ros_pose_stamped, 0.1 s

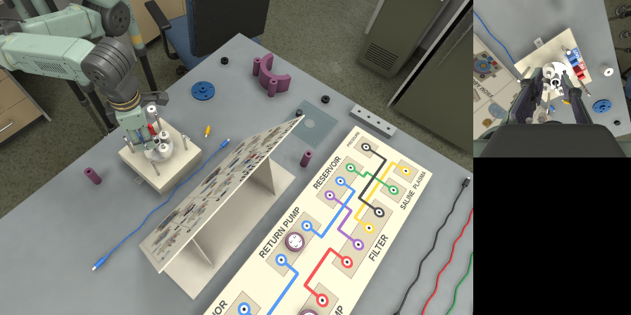R 675 -230 143, 1 0 -100, -86 51 0, 33. Base. Camera 1098 -389 783, -29 37 -88, 75 66 3
pose: {position: {x: 0.6753, y: -0.2302, z: 0.1426}, orientation: {x: -0.494, y: 0.870, z: 0.001, w: 0.004}}
gripper: {position: 0.0334}
base: {forward: 0.0000, left: 0.0000, turn_left: 0.000}

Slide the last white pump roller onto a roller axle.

pose: {position: {x: 0.6501, y: -0.2109, z: 0.1645}, orientation: {x: -0.440, y: 0.898, z: 0.001, w: 0.001}}
base: {forward: 0.0002, left: 0.0001, turn_left: 0.000}
